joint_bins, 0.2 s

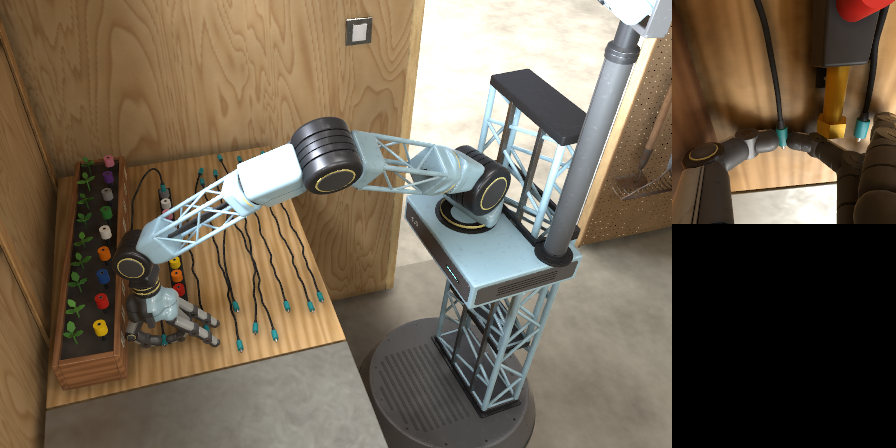R joints -17 57 -30 77 34 59 170, 853 13 883, -5 6 -100, -98 19 6, 8, tips 0 -18 156, 30 118 163, 0 13 159, -30 117 163. Torso joints 513. Base. Camera 822 1014 2073, -28 -70 -66, -93 36 2

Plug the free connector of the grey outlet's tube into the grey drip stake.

121 130 121 127 135 131 127 0 128 129 128 128 124 131 128 127 128 128 124 131 128 128 128 128
